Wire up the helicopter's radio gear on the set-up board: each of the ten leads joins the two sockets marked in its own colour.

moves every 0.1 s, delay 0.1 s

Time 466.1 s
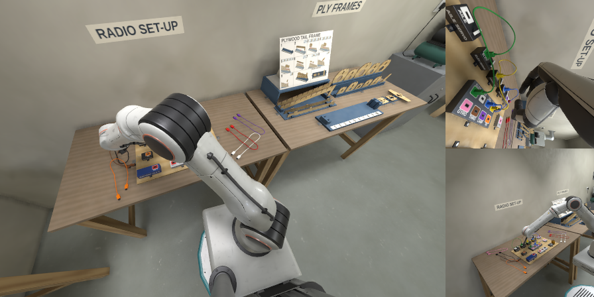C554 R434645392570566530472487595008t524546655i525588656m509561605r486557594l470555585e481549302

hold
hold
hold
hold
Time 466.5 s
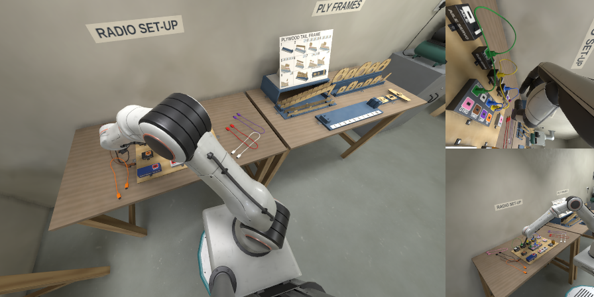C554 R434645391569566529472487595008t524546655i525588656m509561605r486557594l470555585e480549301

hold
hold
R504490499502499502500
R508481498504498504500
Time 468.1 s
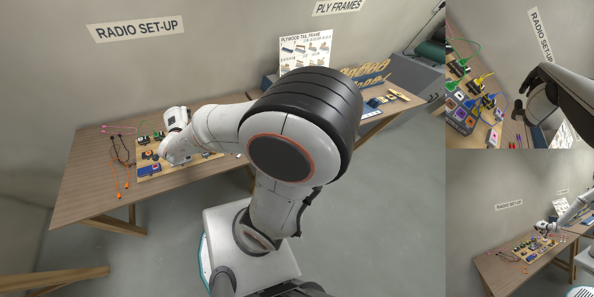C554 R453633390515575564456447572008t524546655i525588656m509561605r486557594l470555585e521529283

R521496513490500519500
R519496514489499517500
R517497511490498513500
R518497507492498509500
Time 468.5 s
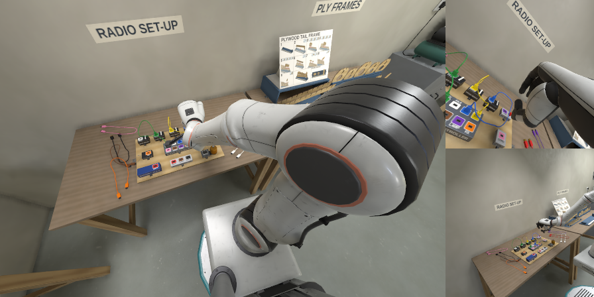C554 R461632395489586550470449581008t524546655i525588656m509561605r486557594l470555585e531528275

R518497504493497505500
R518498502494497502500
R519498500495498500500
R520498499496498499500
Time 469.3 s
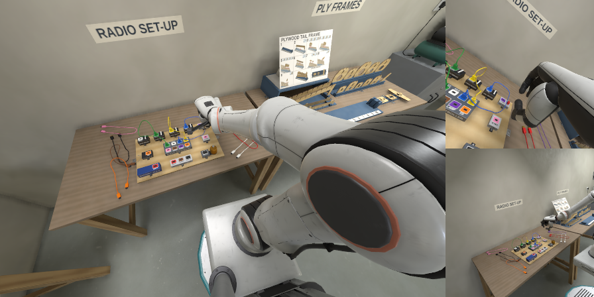C554 R476632396486592536465461585008t524546655i525588656m509561605r486557594l470555585e534528267

R521504504500499495500
R520504503500498494500
R520503503500497494500
R520502504501497494500
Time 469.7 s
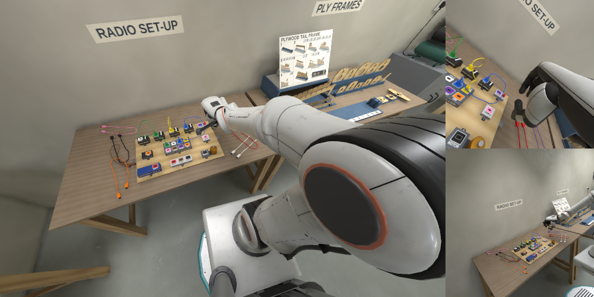C554 R485634397492593536459464584008t524546655i525588656m509561605r486557594l470555585e534528266

R518501505504493493500
R514500505506489492500
R512500503506486493500
R510501501507483494500
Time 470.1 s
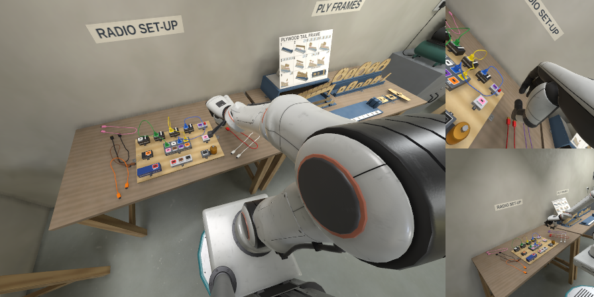C554 R491634400496591541446464576008t524546655i525588656m509561605r486557594l470555585e533528267

R511501495506481496500
R514501489504481498500
R519503485501484498500
R524505483497489498500
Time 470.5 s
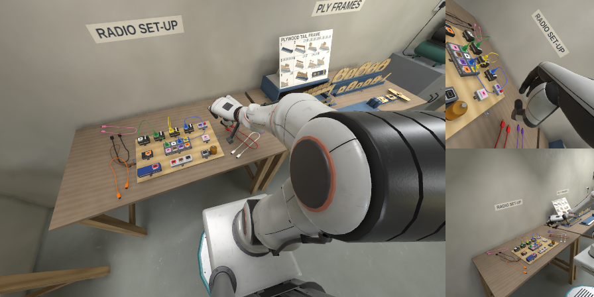C554 R498635396489588546424462553008t524546655i525588656m509561605r486557594l470555585e531528269

R533510481490497498500
R540516479484505498500
R538524480481510496500
R533531484480510494500
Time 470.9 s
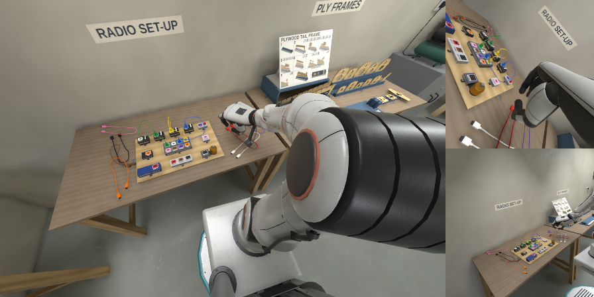C554 R511641387491594532424473559008t524546655i525588656m509561605r486557594l470555585e530528269

R525535492481505494500
R516535499484500495500
R509535502487499497500
R505533502491501500500
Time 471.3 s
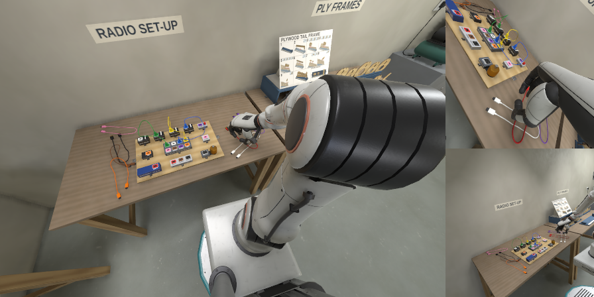C554 R522658382499600504426496567008t524546655i525588656m509561605r486557594l470555585e533529285

R503526501494501501500
R501517501496501500500
R500508500
R500502499500500500500
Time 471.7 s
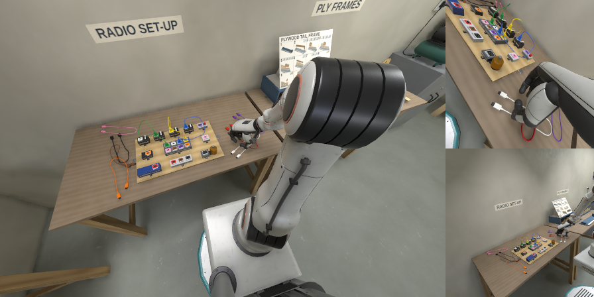C554 R522667383498600497427500568008t524546655i525588656m509561605r486557594l470555585e535530294

hold
hold
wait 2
R499500500
hold
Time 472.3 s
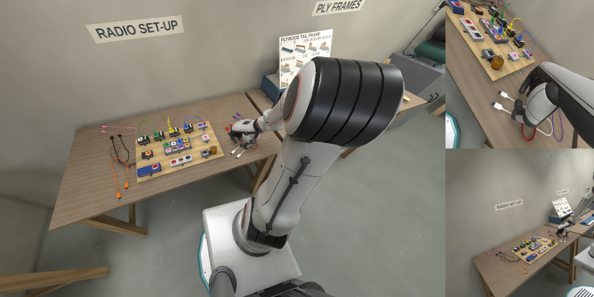C554 R522667383498600497426500568008t524546655i525588656m509561605r486557594l470555585e536530294

hold
R500499499
hold
hold
R493505493499501499500
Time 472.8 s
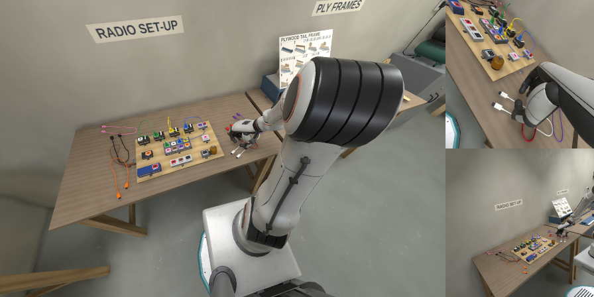C554 R522667383498600497426500568008t524546655i525588656m509561605r486557594l470555585e536530294

R486510487499502499500
R485514487499502499500
R490516490499502499500
R494517494
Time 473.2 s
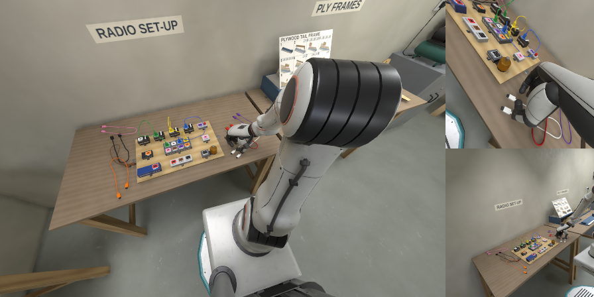C554 R517673378499600495429503570008t524546655i525588656m509561605r486557594l470555585e534530294

R497517496
R499514498
R500510499
R500507499
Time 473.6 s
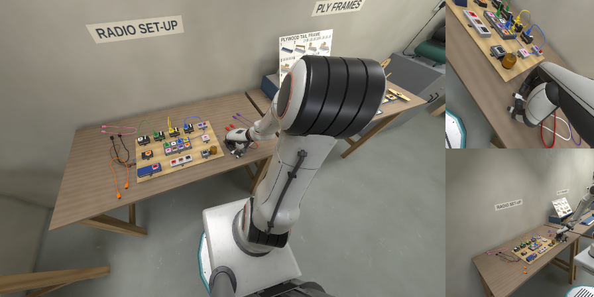C554 R516678377500600495429503570005t524548653i525588656m509561605r486557594l470555585e535531299

R500506498500500500500t500497502
Rt500496503
Rt500495503
Ri500501501
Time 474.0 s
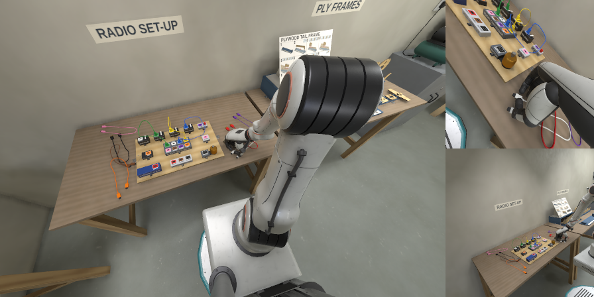C554 R516678377501600495429504570005t525548653i525587656m509561605r486557594l470555585e534531299

Rt500494504i500501502
hold
R501502497t499494504i499501502
R501499496t499494504
R501499496
R502500496t500497501
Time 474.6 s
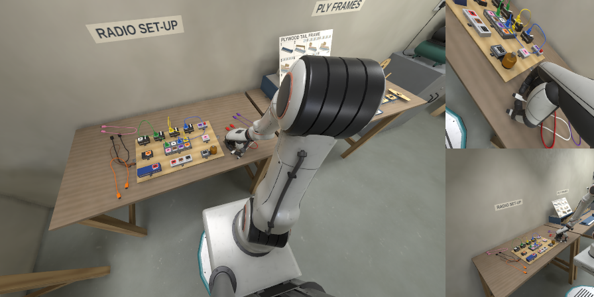C554 R516678377500600495429504570009t524544656i525588657m509562605r486557594l470555585e534531298

R502502497t501499500
R501505498t501500499
R500506498
hold
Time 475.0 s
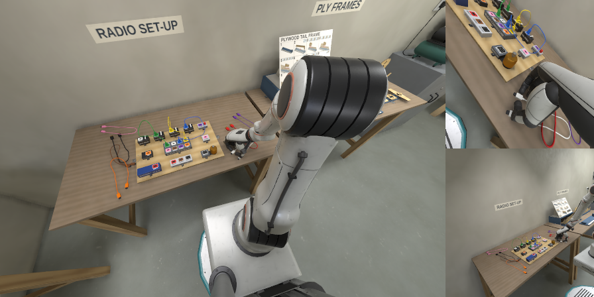C554 R516678376500600495429504570010t524543656i525587656m509562605r486557594l470555585e535531298

Rt500501500
hold
Ri500500501
R501504497t500505500i501496501
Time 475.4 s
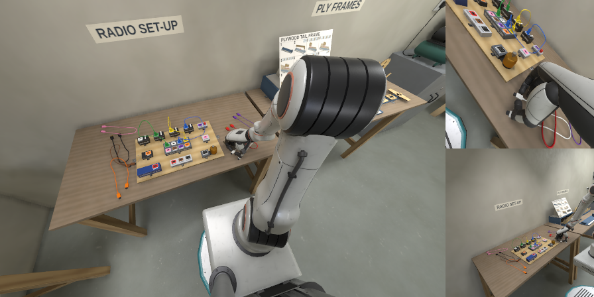C554 R516678377500600495429503570008t525545655i525587656m509562605r486557594l470555585e535531298

hold
Rt500504500i500496501
Rt500503500i500496501
Rt500503500
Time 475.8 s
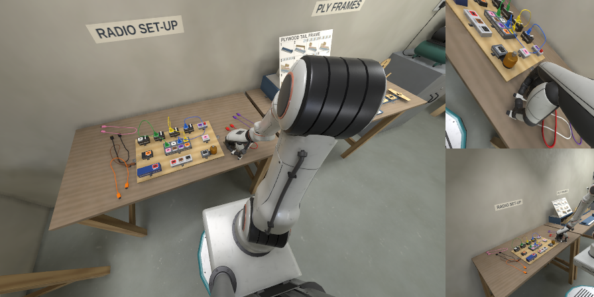C554 R516678376500600495429503570002t525549655i526583656m509562605r486557594l470555585e535531298

Rt500499499i500501500
Rt500502498i500498499m500500498r500500498l500500498
Rt501505497i501495498m500499495r500500496l501500496
Rt501506497i501494498r500500496
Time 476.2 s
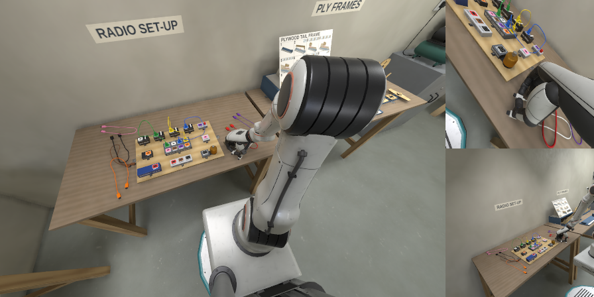C554 R516679376500600495429503570000t525550654i526582655m509561603r486557592l470555583e535531298

Rt501507498m500500495r500500496l501501496
R501500498i500494498m500500495r500500496l501501496
R501496498r500501496
R500491499i501493498m500500496r500501496l500501497
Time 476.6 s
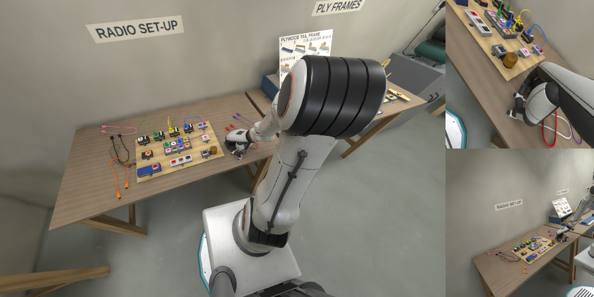C554 R516678376500600495429503570000t525551654i526581655m509561597r486557587l470556578e535531298

R500487500t500507497i501492497m500500496r500501496l500501497
R500483500
R500479500m500501496r500501497l500501497
R500478499
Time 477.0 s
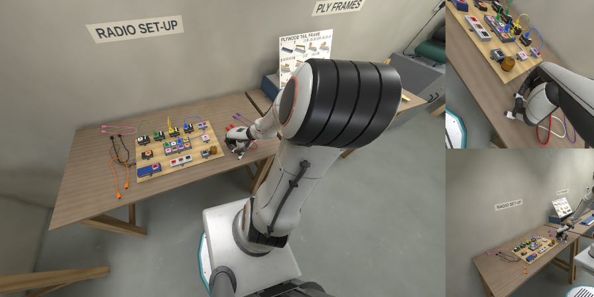C554 R516672376500600495429503570000t525551654i526581656m509561593r486558583l470557575e534530293

R500481499m500502498r499502498l500501498
R501488500m500502498r499502498l500501499
hold
hold
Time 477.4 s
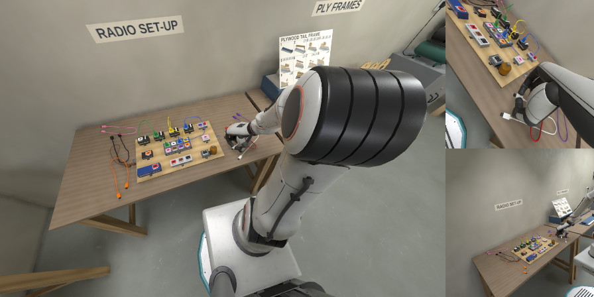C554 R516665376500600495429503570000t524551654i526581656m509564589r486560580l469559572e533529286

hold
hold
R498487500
R496474501500499500500
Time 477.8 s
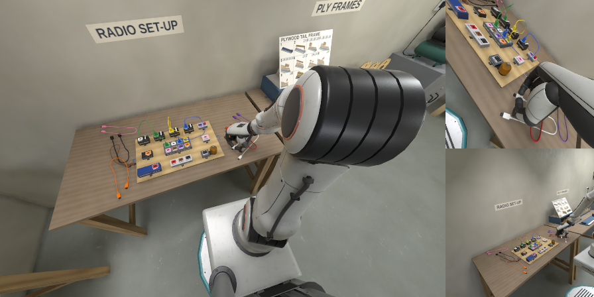C554 R516665376500600495429503570000t524551654i526581656m509564589r486560580l469559572e533529286

R491462503499494501500
R487457506498487501500
R481462509497481501500
R475472510495477502500
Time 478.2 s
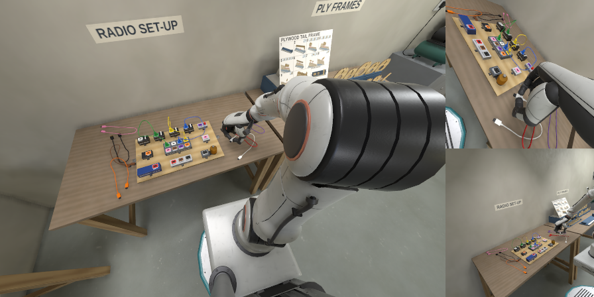C554 R510647378500600493418504556000t524551654i526581656m509564589r486560580l469559572e532528281

R472483511494475502500
R470490512495475502500
R470496512495476503500
R471499512495477503500
